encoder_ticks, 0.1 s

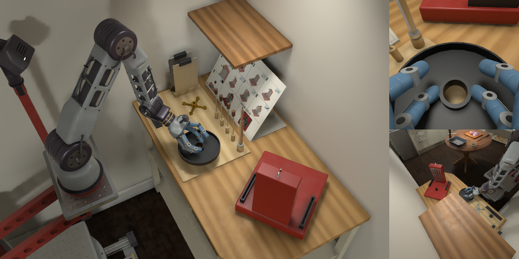R joints -14 35 138 69 -52 82, 768 -67 97, 52 -62 -59, -77 -64 0, 58, tips 18 -37 147, 18 37 146, -18 27 150, -18 -25 150. Torso joints 391. Base. Camera 336 -1010 1421, 26 59 -77, 89 -45 -5
1885,2450,3621,2832,1461,2985,58,18,-37,147,18,37,146,-18,27,150,-18,-25,150,391,0,0,2048

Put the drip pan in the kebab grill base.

1974,2416,3607,2759,1494,2937,57,18,-36,147,18,37,147,-18,13,147,-18,-11,147,391,0,0,2048
